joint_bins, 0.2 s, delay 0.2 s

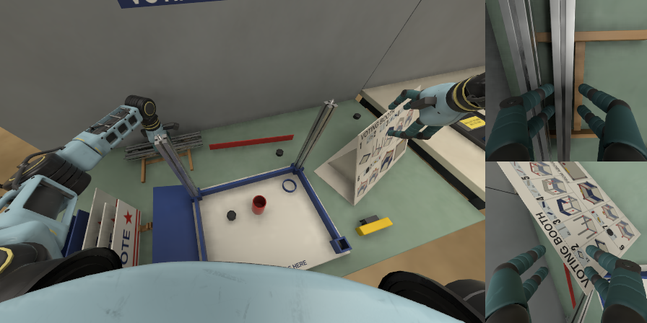R joints 117 89 -101 119 -101 79 32, 488 -397 311, 52 -7 -85, -85 0 -52, 56, tips 19 -37 131, 19 36 131, -19 36 131, -19 -36 131. L joints 55 46 -58 65 66 -85 32, 550 374 42, -1 1 -100, -94 -33 0, 34, tips 19 25 131, 19 -25 131, -19 -25 131, -19 25 131. Torso joints 642. Base. Camera 124 4 609, 55 4 -83, 7 -100 0

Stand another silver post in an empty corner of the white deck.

128 128 128 128 128 128 128 130 128 128 128 128 128 128 128 128 128 128 128 128 128 128 128 128 128 128 128 78 128 128 128 128 128 128 128 128 128 128 128 128 128 128 128 128
